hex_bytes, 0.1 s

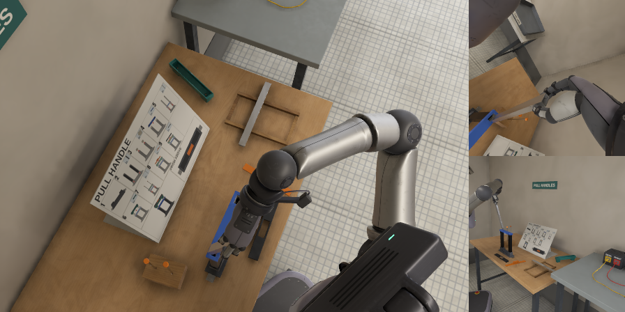R 9 876 172, -26 97 3, -39 -8 -92, 23, tips 17 24 103, 18 55 105, 5 65 106, -8 34 55. Base. Camera 1349, 1 93 37, 100 -1 0

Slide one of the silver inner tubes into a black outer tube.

7FD800806800800800E7B800800800800800800800800800800800800800800800
